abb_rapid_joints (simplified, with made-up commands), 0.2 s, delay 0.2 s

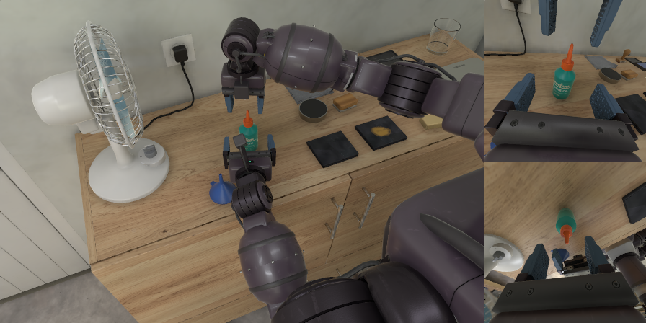R joints 88 6 -43 56 -126 104 84, 699 124 156, -1 -1 -100, -46 -89 1, 62. L joints 15 -3 0 114 27 -32 151, 637 143 85, 94 -32 -9, -32 -95 0, 94. Torso joints 188. Camera 76 340 745, 60 -19 -77, -36 -93 -5
T_ROB_R: MoveAbsJ [88.0,5.7,-43.3,55.7,-126.2,103.8,83.9], v10, fine, tool0;
T_ROB_R: g_MoveTo 62.0;
T_ROB_L: MoveAbsJ [14.5,-3.2,-0.4,114.5,26.8,-32.2,151.5], v10, fine, tool0;
T_ROB_L: g_MoveTo 94.0;
Set_torso [187.8];

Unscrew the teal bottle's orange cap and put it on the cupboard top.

T_ROB_R: MoveAbsJ [87.4,5.7,-43.7,55.6,-126.5,103.2,83.7], v20, fine, tool0;
T_ROB_L: MoveAbsJ [15.4,-3.5,-0.1,112.7,27.5,-31.4,150.4], v40, fine, tool0;
